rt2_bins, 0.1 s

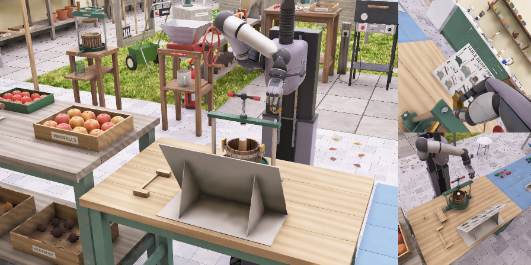R 458 85 304, 0 0 -100, 100 1 0, 5, tips 12 27 105, 13 54 105, 6 37 57, -9 35 50. Base. Camera 2060 545 938, -82 -40 -40, -43 90 -2

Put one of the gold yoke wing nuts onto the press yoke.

0 128 128 127 128 128 128 255 128 128 128 128 128 128 128 128 128 128 128 128 128 128 128
